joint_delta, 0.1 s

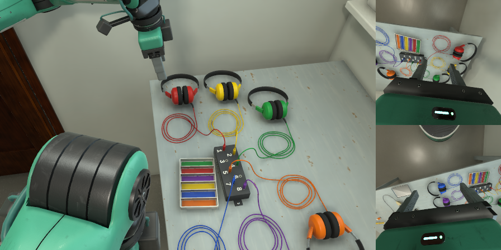R joints 107 33 -89 102 -74 97 -109, 547 -110 337, 0 0 -100, 0 100 0, 110. L joints 79 59 -62 104 -99 102 -137, 596 357 271, 16 1 -99, -2 100 1, 57. Torso joints 636. Camera 612 -236 764, 5 63 -77, 100 -8 0

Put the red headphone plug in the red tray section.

R500500500500500500500500 L466472483507417422535487
